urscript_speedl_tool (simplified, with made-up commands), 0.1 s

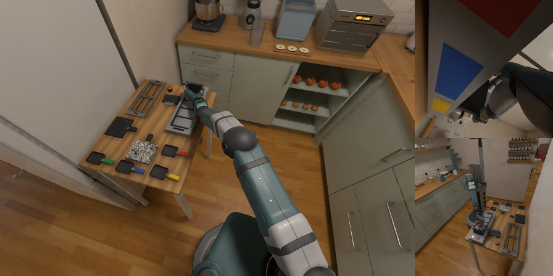R -67 618 763, 27 14 95, -94 -16 29, 73, tips 3 6 124, 23 102 124, 0 86 125. Base. Head 33 56. Camera 699, 0 83 56, 100 0 0

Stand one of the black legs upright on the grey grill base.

speedl(in_tool([-0.046, 0.016, -0.011, 0.00, 0.00, 0.00]), a=5)
rq_move(100)
set_thumb([0.000, 0.000, 0.000])
set_index([0.000, 0.000, 0.000])
set_middle([0.000, 0.000, 0.000])
set_base([0.000, 0.000, 0.00])
set_head([0.00, 0.00])
